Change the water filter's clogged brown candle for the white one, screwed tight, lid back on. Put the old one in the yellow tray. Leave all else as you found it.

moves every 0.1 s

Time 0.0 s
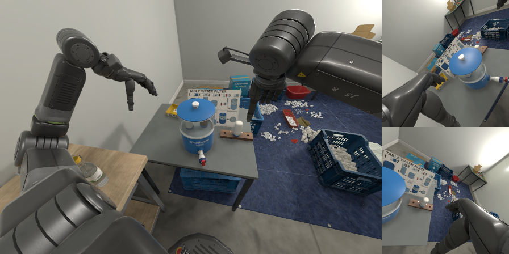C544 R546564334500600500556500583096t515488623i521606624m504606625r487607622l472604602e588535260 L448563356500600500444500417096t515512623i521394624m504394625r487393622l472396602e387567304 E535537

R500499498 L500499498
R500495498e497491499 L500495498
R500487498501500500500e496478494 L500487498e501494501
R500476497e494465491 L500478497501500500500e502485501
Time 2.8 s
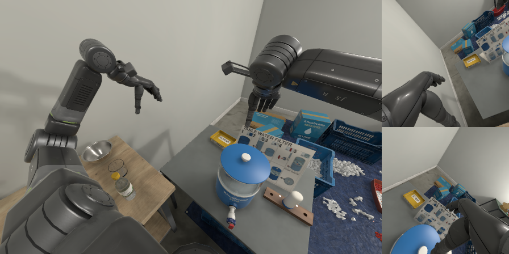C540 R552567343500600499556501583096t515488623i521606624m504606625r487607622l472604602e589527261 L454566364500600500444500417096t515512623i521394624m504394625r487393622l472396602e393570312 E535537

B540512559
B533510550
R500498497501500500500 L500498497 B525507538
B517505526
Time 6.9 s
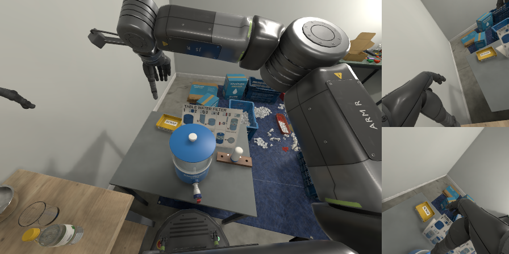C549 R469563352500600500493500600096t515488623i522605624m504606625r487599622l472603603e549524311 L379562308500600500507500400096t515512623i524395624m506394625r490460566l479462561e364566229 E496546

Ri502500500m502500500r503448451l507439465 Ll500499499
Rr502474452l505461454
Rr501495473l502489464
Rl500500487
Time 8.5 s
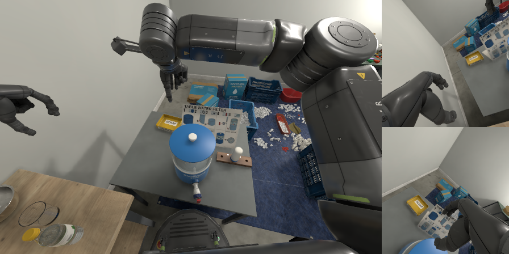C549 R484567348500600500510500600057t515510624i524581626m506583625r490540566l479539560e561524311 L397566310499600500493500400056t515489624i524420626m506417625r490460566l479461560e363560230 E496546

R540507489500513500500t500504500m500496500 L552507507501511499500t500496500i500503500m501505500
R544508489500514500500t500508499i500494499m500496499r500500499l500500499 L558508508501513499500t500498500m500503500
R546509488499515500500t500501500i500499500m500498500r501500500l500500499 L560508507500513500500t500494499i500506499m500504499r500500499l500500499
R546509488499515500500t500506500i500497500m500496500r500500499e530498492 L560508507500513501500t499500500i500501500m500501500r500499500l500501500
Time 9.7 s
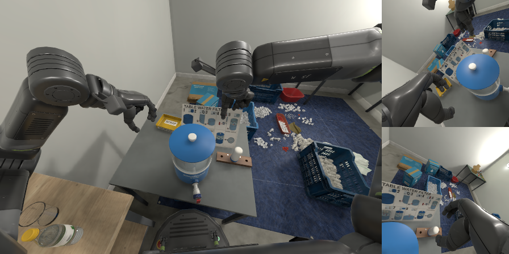C549 R535578335499600500564500577050t515515624i524579625m506579625r490540566l478539560e595518297 L464577319499600500445499416045t515483624i524423626m507423625r490460566l478461560e389574284 E496546

R545509487500515499500e528504482 L559509506501512500500
R544508487499514500500e526499478 L558509506500512499500
R541508488500514500500e525501479 L558508506500513499500
R535506490500512500500e520505483 L553511505500512499500
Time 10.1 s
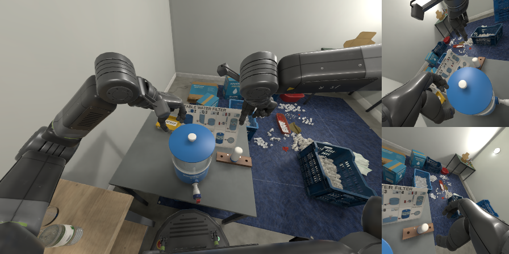C549 R552582330499600500578500563050t515515624i524579625m506579625r490540566l478539560e606520289 L487581322500600499432499427045t515483624i524423626m507423625r490460566l478461560e406576295 E496546

R525505493500508499500 L544516504501510500500
R514502495500505499500 L529519503501507500500
L514518501
L503513500
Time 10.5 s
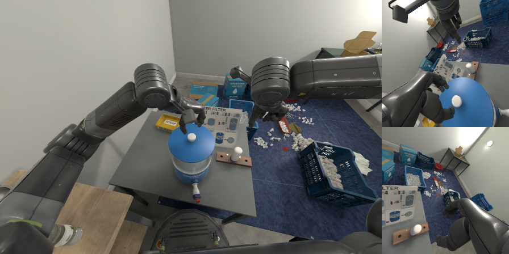C549 R559584328500600500583500556050t515515624i524579625m506579625r490540566l478539560e610521286 L500588324499600500424499434045t515483624i524423626m507423625r490460566l478461560e415579298 E496546

L499506499
hold
hold
hold
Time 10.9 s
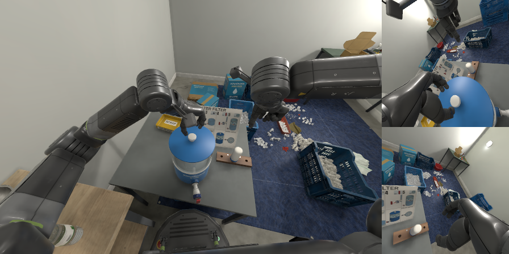C549 R560584328500600500583500556050t515515624i524579625m506579625r490540566l478539560e610521286 L501590324499600500425500434045t515483624i524423626m507423625r490460566l478461560e415581298 E496546

hold
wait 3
R499498498 L498498498
R498497498
hold
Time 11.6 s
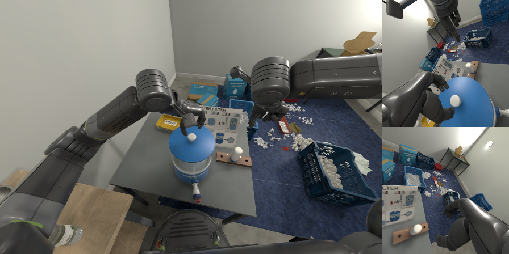C549 R559583328500600500583500556050t515515624i524579625m506579625r490540566l478539560e610521286 L501589324499600500425500434045t515483624i524423626m507423625r490460566l478461560e415581298 E496546

hold
hold
Le496494501
Le487479502
Le481465503
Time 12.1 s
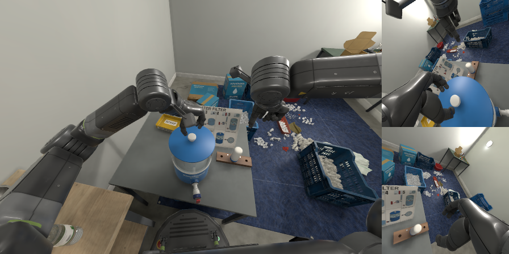C549 R559583328500600500583500556050t515515624i524579625m506579625r490540566l478539560e610521286 L501589324499600500425500434045t515483624i524423626m507423625r490460566l478461560e413577298 E496546

Le480457502
Le482456501
Le484455499
Le488456498
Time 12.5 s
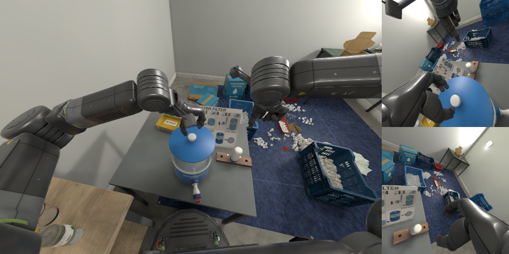C549 R559583328500600500583500556050t515515624i524579625m506579625r490540566l478539560e610521286 L501589324499600501425500434045t515483624i524423626m507423625r490460566l478461560e406560299 E496546

Le492456497
Le495456496
Le496454494
Le500454493
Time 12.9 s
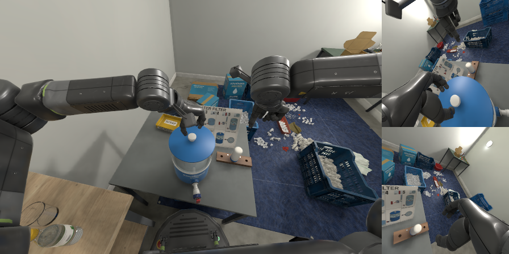C549 R559583328500600500583500556050t515515624i524579625m506579625r490540566l478539560e610521286 L501589324499600500425500434045t515483624i524423626m507423625r490460566l478461560e404542297 E496546

Le503457492
Le503467493
hold
hold
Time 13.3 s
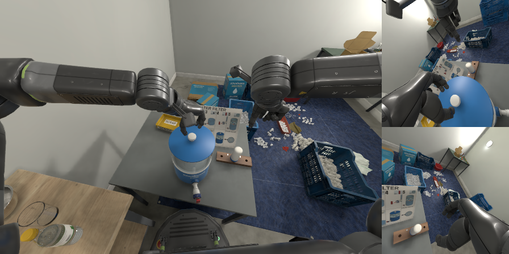C549 R559583328500600500583500556050t515515624i524579625m506579625r490540566l478539560e610521286 L500589324499600500425500434045t515483624i524423626m507423625r490460566l478461560e405529295 E496546

hold
hold
L499503499
L499507499500500499500
L499515499
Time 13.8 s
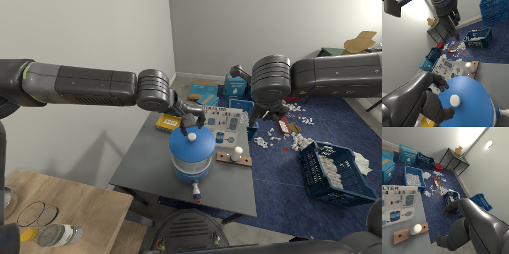C549 R559583328500600500583500556050t515515624i524579625m506579625r490540566l478539560e610521286 L501590324500600500425500434045t515483624i524423626m507423625r490460566l478461560e405530295 E496546

L499521500
L499521499
L499516499
L499512499
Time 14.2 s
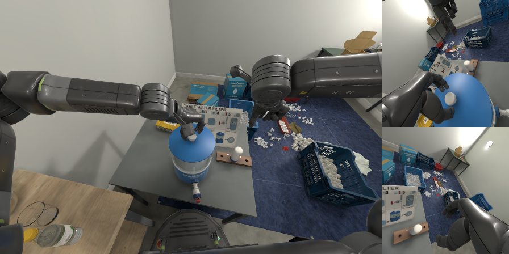C549 R559583328500600500583500556050t515515624i524579625m506579625r490540566l478539560e610521286 L500598324500600500425500434045t515483624i524423626m507423625r490460566l478461560e405535296 E496546

L499508499
L500504499500500500500
hold
hold
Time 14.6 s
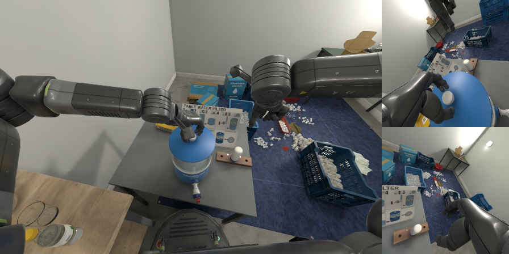C549 R559583328500600500583500556050t515515624i524579625m506579625r490540566l478539560e610521286 L501601324500600500425500434045t515483624i524423626m507423625r490460566l478461560e405537297 E496546

L499499498
hold
Lt500495501i500506500m500505500
hold
Lt500495500i500506500m500505500
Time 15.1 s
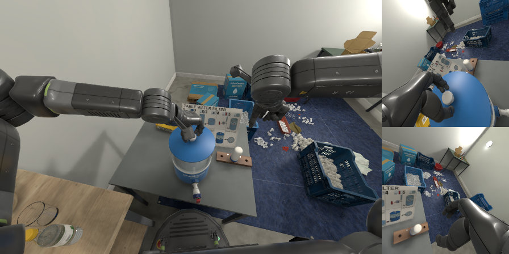C549 R559583328500600500583500556050t515515624i524579625m506579625r490540566l478539560e610521286 L500601324500600500425500434038t515480625i524428626m507427625r490460566l478461560e405537297 E496546

Lt500495500i500506500m500505500
Lt500495500i500506500m500505500
Lt500496500i500506500m500505500
Lt500495500i500501500m500505500
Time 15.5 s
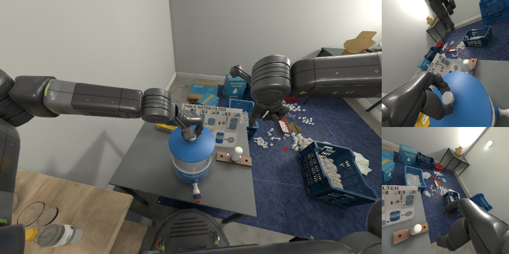C549 R559583328500600500583500556050t515515624i524579625m506579625r490540566l478539560e610521286 L500601324500600500425500434028t515476625i524433626m507433626r490460566l478461560e405537297 E496546

L499499499t500497499i500503499m500501499
Lt500492498i499504499m500502499r500500498l501500499
Lt501489497i499507498m500504498r500500497l501500497
Lt501491498i499505499m500504499
Li499506499r500500497
Lr500500497l500500498
Ll500500498
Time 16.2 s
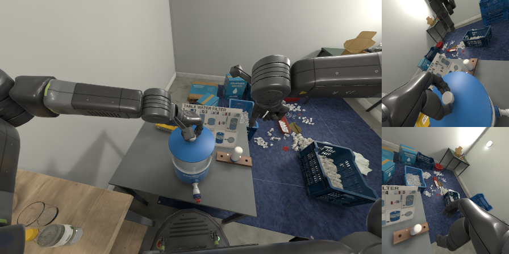C549 R559583328500600500583500556050t515515624i524579625m506579625r490540566l478539560e610521286 L500601324500600500425500434026t515475624i524434626m507433625r490460562l479460556e405537297 E496546

Lr500500497l500500498
L499498499t501491498r500500497l501499498
R500499498500504500500 L499494499
R499500498500508500500 L499488499i499506498r500499497l500499498
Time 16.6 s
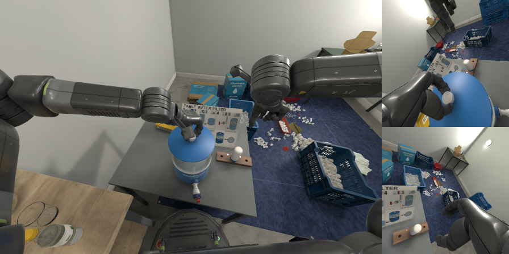C549 R559583328500600500585500553050t515515624i524579625m506579625r490540566l478539560e610521286 L500600324500600500425500434026t515475624i524434626m507433625r490460559l479460554e405537297 E496546

R499501499500515500500e487488507 L499479499t501490498m499504498l500500498e499486496
R499501499500521500500e482485509 L495473499500501500500l500500498e495483492
R499500499500525500500 L480476500500505500500t501489497m500505498r499499499l500499499e480488485
R499502498500526500500e483494511 L463485500500510500500t501488497i499507498l500499499
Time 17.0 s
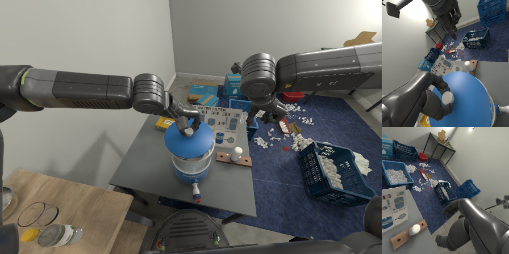C549 R559584328500600500595500532050t515515624i524579625m506579625r490540566l478539560e604517289 L498592324500600500423500436026t515475624i524434626m506433625r490459557l479459552e402532294 E496546

R499501499500526500500e481490509 L450492501500514499500r500499499
R499500499500526500500e482489507 L444496501500515499500r500498499
R499501499500526500500 L441499500500516500500
R500501499500526500500 L441499501500516501500
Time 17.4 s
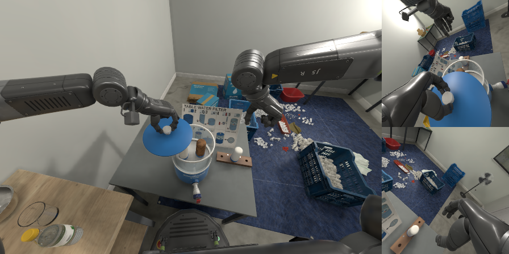C549 R559585328500600500600500496050t515515624i524579625m506579625r490540566l478539560e599514292 L477591325501600500412501452026t515475624i524434625m507433625r490457556l478458551e385537281 E496546

R501502499500526500500 L442499501500517501500
R501502499500526500500 L443500501500517500500
R501502499500526500500 L443503501500517500500e480515473
R500501499500526500500 L445508501500516500500e484512476
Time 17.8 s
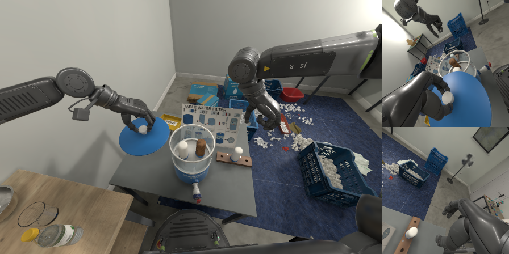C549 R560586328500600500590500457050t515515624i524579625m506579625r490540566l478539560e596516295 L452591326501600500403501475026t515475624i524434625m507433625r490457556l478458551e374545268 E496546

R500502499500526500500 L455523501500515501500
R501502499500526500500 L469539500500513501500
R501502500500526500500e498502502 L484551500500511501500
R501502499500526501500 L494555500500508500500
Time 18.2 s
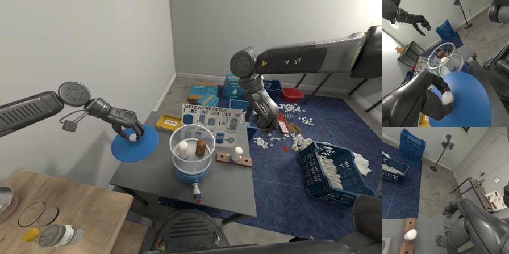C549 R560587328500600500573500432050t515515624i524579625m506579625r490540566l478539560e595517297 L441605326501600499401501490026t515475624i524434625m507433625r490457556l478458551e372551265 E496546

R501502499500526501500 L500557499501507500500e504519507
R501501499500525501500 L501556498501506500500e506518509
R501501499500525500500e506508501 L502556499501506501500e508520511
R501502499500524500500 L501556499500506501500e510524512
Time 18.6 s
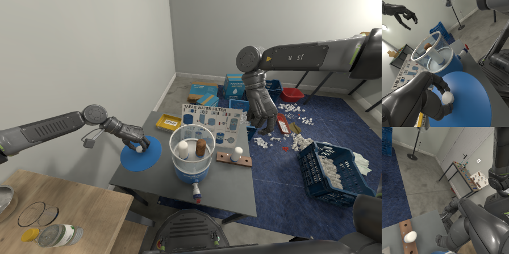C549 R560588328500600500541500409050t515515624i524579625m506579625r490540566l478539560e596519297 L440631326500600500400500500026t515475624i524434625m507433625r490457556l478458551e374559268 E496546

R501502499500520500500 L501557499500506500500e511526511
R501501499500513500500 L501556499500506500500e512526511
R500499499500507500500 L501552499501505500500e513525511
L500547499501505500500e513524509
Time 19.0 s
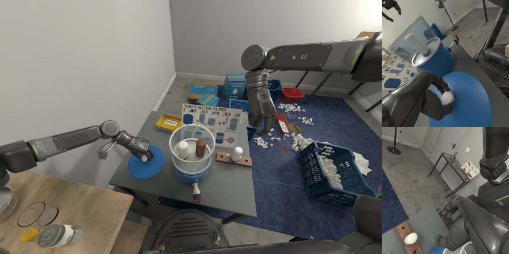C549 R560588328500600500526500403050t515515624i524579625m506579625r490540566l478539560e598521297 L441650326500600499400500507026t515475624i524434625m507433625r490457556l478458551e378570273 E496546

L500535499e511519507
L500524499500502500500
L501515499
L501511499
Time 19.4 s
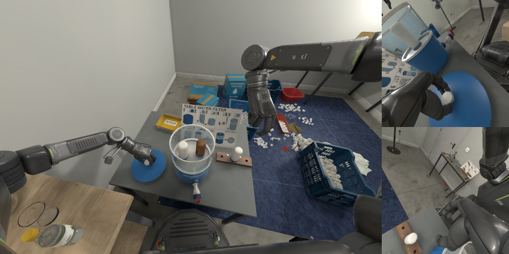C549 R560588328500600500525500403050t515515624i524579625m506579625r490540566l478539560e598521297 L441662326501600499401501510026t515475624i524434625m507433625r490457556l478458551e382576275 E496546

L501506499
hold
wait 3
R501500499
R502500499
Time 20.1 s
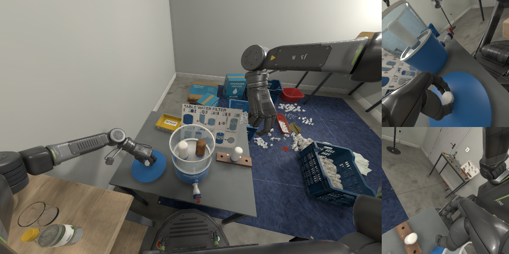C549 R560589328500600500525500403050t515515624i524579625m506579625r490540566l478539560e598521297 L441664326500600499401501510026t515475624i524434625m507433625r490457556l478458551e383577275 E496546

hold
hold
hold
R495500499500501500500 Lt501491498i499505499m499504499
R488501499499503500500 Lt500497500i500502500m500501500
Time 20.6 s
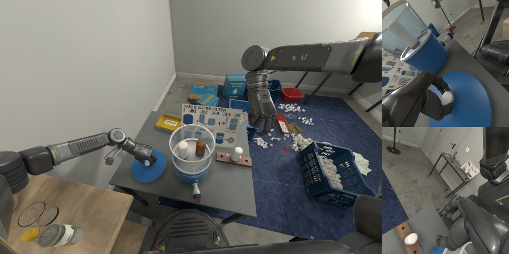C549 R560589328500600500525500403050t515515624i524579625m506579625r490540566l478539560e598521297 L441664326500600499401500510026t515475624i524434625m506433625r490457556l478458551e382577275 E496546

R478502499497506500500 Lt500501500i500499500m500499500
R471504499496509499500 L500499500500499500500t500501500i500499500
R466505498496510499500 L499493500t500502500i500498500m500498500
R465505498496511500500 L500485500t500502500i500497500m500497500
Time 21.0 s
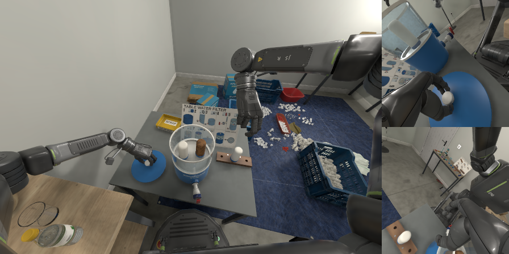C549 R549591328501600495514495401050t515515624i524579625m506579625r490540566l478539560e591522302 L441663326500600499400500510030t515477624i524432626m506431625r490457556l478458551e382577275 E496546

R466505497496511500500 L501470499501500499500t500504500i500496500m500496500
R466505497496511500500 L502459499500500498500t500503500i500495500r500501502l500501501
R466505498496510500500 L505451499499499493500m500498500r500502504l500501503e489481493
R466505498496510501500 L510449499499499488500m500499500r500501503l500501503e490485491
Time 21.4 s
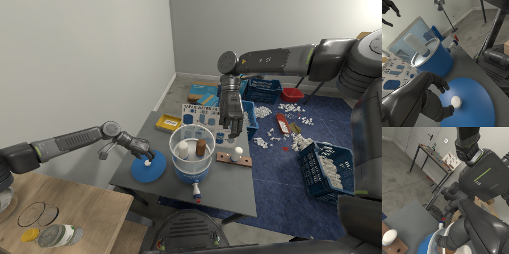C549 R535593327501599489500489401050t515515624i524579625m506579625r490540566l478539560e583525306 L441649326504600499400504509037t515480624i524427626m507428625r490458558l478459552e378571272 E496546

R466506498496510501500 L514448499499499483500r500501506l501501505e490491489
R466505498496510501500e480506509 L516449499498498480500r500501505e492497489
R466506498496511501500e480507508 L517451498498498479500r500500504l500500503e494500491
R468506499496511501500 L517451499498498478500r500500502l500500502e495501491
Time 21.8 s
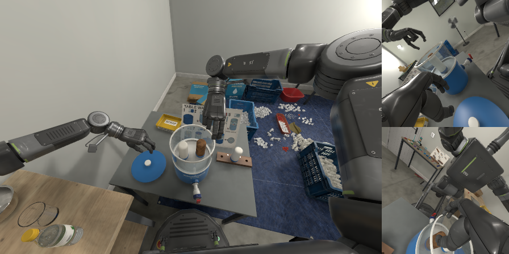C549 R522595326498599483486483402050t515515624i524579625m506579625r490540566l478539560e575528310 L448629326529596498404529507038t515480624i524427626m507427625r490459564l479460557e375568268 E496546

R472512498497509501500 L517452499498498478500r500500502l500500502e496502493
R478516498498507501500 L518452499498498479500e497507492
R487517499499504501500 L522457498499499480500e500514494
R495514499 L527463498499499482500e504520497
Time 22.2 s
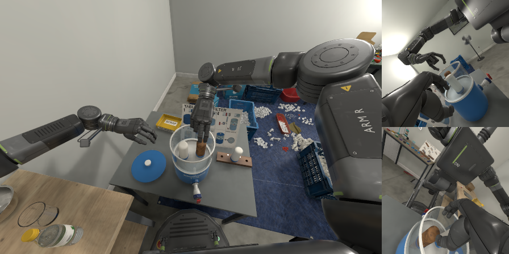C549 R512601326496598480476480405050t515515624i524579625m506579625r490540566l478539560e570532312 L456610325554584498416555504038t515480624i524427626m507427625r490459565l478460559e374570265 E496546

R500508499 L532476498499499488500r500500501l501501501e508523502
L534489498500499493500e511524505
L529498498e511521506
L522501498
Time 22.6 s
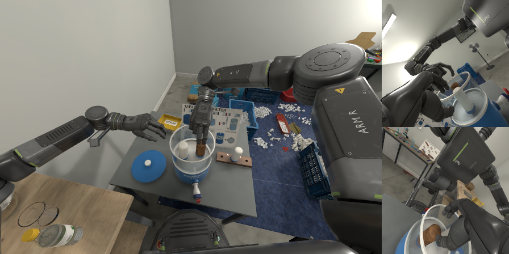C549 R512603326495598480476480405050t515515624i524579625m506579625r490540566l478539560e569534313 L468604325564577498423564503038t515480624i524427626m507427625r490459566l479461560e377579266 E496546

L512501498
hold
hold
L501499499
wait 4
R502499499 L503499499
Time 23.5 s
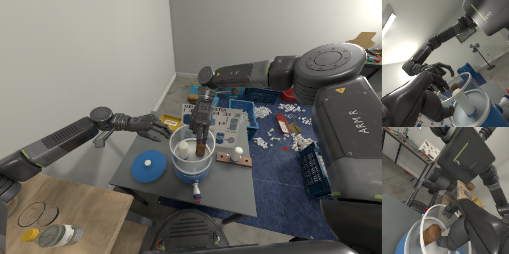C549 R512603326495598480476480405050t515515624i524579625m506579625r490540566l478539560e569534313 L471605325564576498424564503038t515480624i524427626m507427625r490459566l479461560e378580267 E496546

hold
hold
hold
R501503499500502500500 L503502499t500497500i500504500m500502500
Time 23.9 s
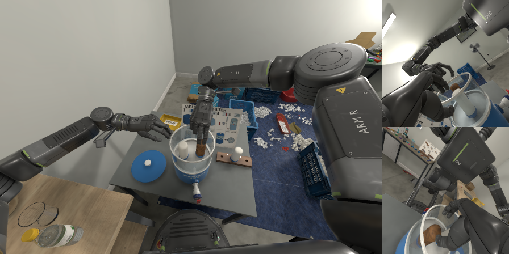C549 R512603326495598480476480405050t515515624i524579625m506579625r490540566l478539560e569534313 L472605325564576498424564503038t515480624i524427626m507427625r490459566l479461560e379580267 E496546

R500508499500503500500 L506506499t500495500i500507500m500505500
R500517498500504500500 L509509500t500495500
R500523498500504500500 L510509500t500495500i500505500m500505500
R501524498500503500500 L510509500t500498500m500501500
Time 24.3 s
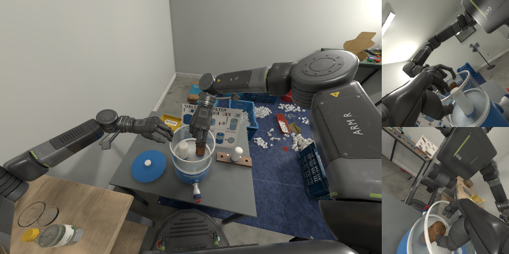C549 R512611325494598480471480406050t515515624i524579625m506579625r490540566l478539560e570537313 L475609325564577498424564503026t515474624i524434626m506433625r490459566l479461560e380582268 E496546

R501519499 L510510499t501496499i499504499m500502499r500500499l500500499
R500514499 L509509499t500498500i500500499m500502500r500501500
R500510499 L507508499500500500500t500497499i500501499m500501500
L505504499t500494499i500502500m500502500r500500498l500499499
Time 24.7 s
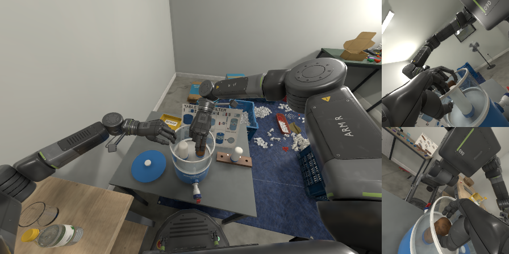C549 R512616325494598480471479407050t515515624i524579625m506579625r490540566l478539560e569541314 L478612325564576498424564503021t515471624i524436625m506434625r490460566l479461559e382585269 E496546

Lt501490497i499505499m500504498r500500497l501500497
Lr500500497l501500497
Lt500505502i500497501m500499501r500500502l500500502
Lt499508503r500500502l500500502
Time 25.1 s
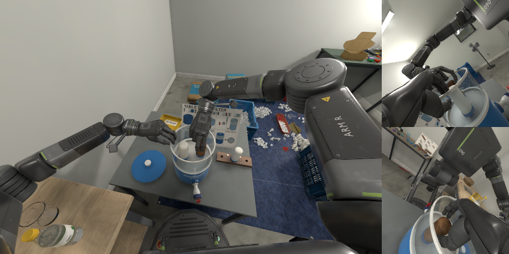C549 R512616325494598480471480407050t515515624i524579625m506579625r490540566l478539560e570541314 L478613325564576498424565503015t516467623i523438625m506436624r490460565l479461558e382585269 E496546

Rt500504500i500497500m500497500 Li501500501m500500502l500500503
Rt500506500i500495500m500496500 Lt500503500i500505500m500504500r500500501
Rm500496500 Li500506500m500505500
Rt500499500i500495500m500496500 L500499499500499500500i500505500m500505500
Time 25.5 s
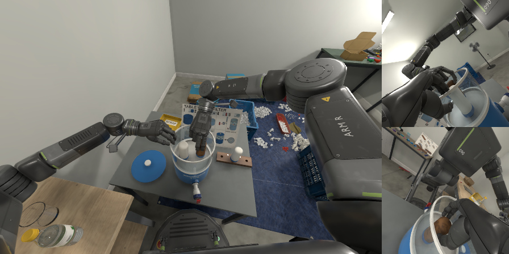C549 R512616325494598480471480407042t515518624i524575625m506575625r490540566l478539560e569541314 L478612325564576498424565502017t515472624i524441626m506439625r490460566l479461560e382585269 E496546

Ri500496500m500496500 Li500506500m500505500
R500499499500499500500i500496500m500496500 Li500506500m500505500
Ri500496500m500496500 Li500506500m500505500
Ri500496500m500496500 Li500501499m500505500
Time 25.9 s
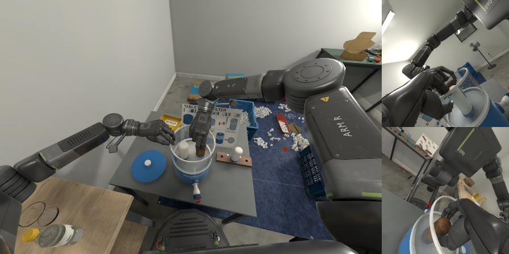C549 R511616325494598480471479406040t515516624i524570625m506571625r490540566l478539560e569541314 L478612325565576498424565502012t515472624i525444627m507445625r490460566l479461560e382585269 E496546

Rt500501500i499500500m501500500 Lt500499500i499504499m500501500
Rt500508499i499498499m500498499r500500499l500500499 Lt500494499i498506498m500501499r500499499l500500499
Rt501515498i499495499m500495498r500500497l501500497 Lt501488497i498509497m499504497r500500497l500500497
Rt501518497i499492498m500492498 Lt501483495i497512495m499507496
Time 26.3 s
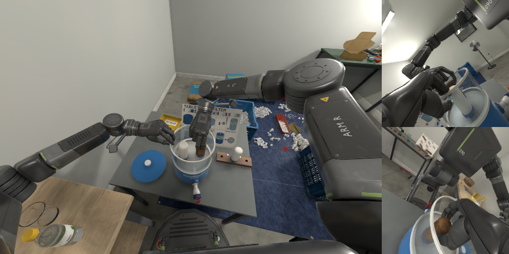C549 R511616326494598480471480406037t515518624i523571625m506571625r490540565l479539559e569541314 L478612325565576498424565502006t515467623i524446626m506447625r490460565l479461559e382585269 E496546

R501499499t501516497i499491498m500492498r500500497 Lt501487496r500500497l501500497
R501499499500497500500t502524494i499487497m500487496r500500497l501500497 Li498511496m500506497r500500497l501499497
R500499499500489500500t504538487i498480494m499481493r500500497 Lt501489497r500500497
R500499499500478500500t505543483i498477493m499478491r500500497 Lr500500497l500500498
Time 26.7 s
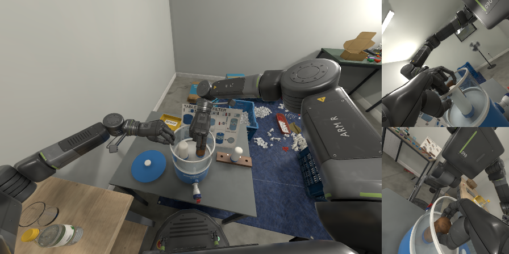C549 R511616326496598480480480404035t517520624i524570625m506570625r490540561l479539555e567541315 L478612325564577498423564502002t516464623i525447626m507448624r491460561l479460555e382585269 E496546

R500499500500466500500t504544482i497475492m499477491r500500497l500500498e468512505 Lr500500497l500500498
R500499500500457500500t501544482l500500498
R500499500500448500500t497543482i497475491m501479491r500501497l500500498 Li496512496r500499498l500499498
R500499499500444499500t494543482l500501498
